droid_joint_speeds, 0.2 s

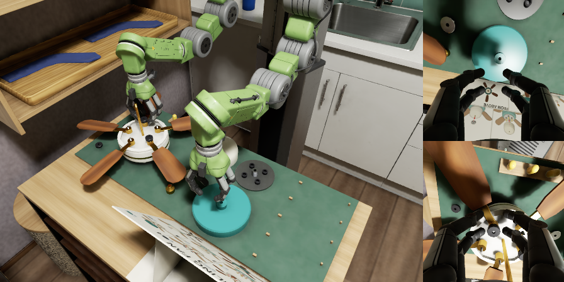R joints -17 -1 60 57 113 156 12, 513 -64 110, 0 0 -100, -48 88 0, 32, tips 19 -24 147, 18 24 147, -18 24 147, -18 -24 146. L joints 18 6 61 50 111 158 33, 535 348 139, 0 0 -100, -50 87 0, 31, tips 19 23 146, 18 -24 147, -18 -23 146, -18 24 147. Torso joints 740. Base. Camera 812 760 786, -41 -59 -69, -81 59 -3

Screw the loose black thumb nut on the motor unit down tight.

[0.07, -0.07, 0.35, -0.43, 0.36, -0.42, -1.91, 0.74, 0.000, 0.000, 0.000, 0.000, 0.000, 0.000, 0.000, 0.000, 0.000, 0.000, 0.000, 0.000, 0.00, 0.00, -0.01, 0.00, 0.00, 0.00, 0.00, 0.75, 0.000, 0.000, 0.000, 0.000, 0.000, 0.000, 0.000, 0.000, 0.000, 0.000, 0.000, 0.000, 0.000, 0.000, 0.000, 0.00]
